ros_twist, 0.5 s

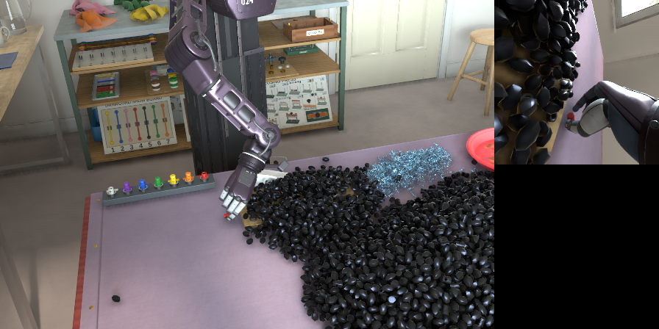R 466 -314 15, -32 -40 -86, 79 -62 0, 9, tips 13 24 104, 13 55 105, 5 37 62, -8 33 55, -18 33 50. Base. Camera 1402 -781 733, -76 42 -49, 52 85 -7

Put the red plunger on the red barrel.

twist: {linear: {x: -0.001, y: 0.000, z: -0.005}, angular: {x: 0.00, y: 0.00, z: 0.00}}
gripper: {position: 0.009}
thumb: {thumb_x: 0.000, thumb_y: 0.000, thumb_z: 0.000}
index: {index_x: 0.000, index_y: 0.000, index_z: 0.000}
middle: {middle_x: 0.000, middle_y: 0.000, middle_z: 0.000}
ring: {ring_x: 0.000, ring_y: 0.000, ring_z: 0.000}
little: {little_x: 0.000, little_y: 0.000, little_z: 0.000}
cmd_vel: {linear: {x: 0.000, y: 0.000}, angular: {z: 0.000}}
